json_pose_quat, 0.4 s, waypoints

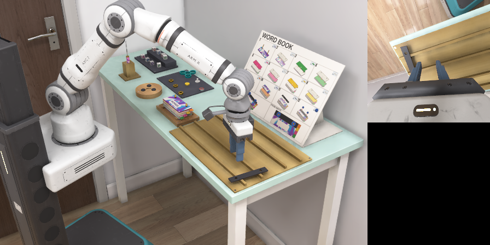R 236 -587 53, 0 1 -100, 50 86 1, 37. Base. Camera -637 -1232 810, 61 60 -51, 68 -73 -4
{"arm": {"position": [0.236, -0.587, 0.053], "rotation": [0.000, 0.260, 0.966, 0.003], "gripper": 0.037}, "base": [0.000, 0.000, 0.000]}

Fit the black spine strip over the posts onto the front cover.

{"arm": {"position": [0.216, -0.648, 0.046], "rotation": [0.003, 0.214, 0.977, -0.002], "gripper": 0.031}}
